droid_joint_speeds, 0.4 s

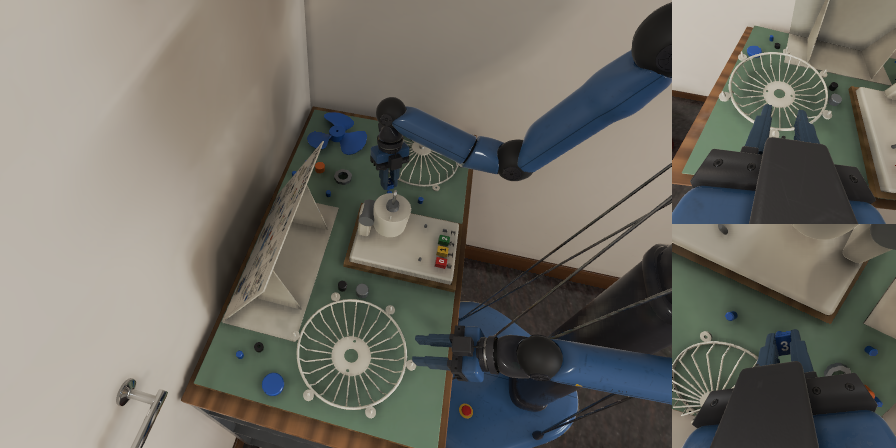R joints 10 16 86 9 -110 -132, 500 -257 901, -11 16 -98, 83 56 0, 20. L joints 1 -46 127 0 -20 1, 346 220 952, 87 1 -50, 2 -100 0, 34. Torso joints 766. Base. Camera 449 524 1806, 15 -55 -82, -97 -26 0

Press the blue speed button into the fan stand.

[-0.08, -0.69, 0.80, 0.11, 0.30, 2.16, 1.00, 0.00, 0.01, 0.00, -0.01, -0.01, 0.01, 0.63, 0.000, 0.000, 0.000, 0.000]
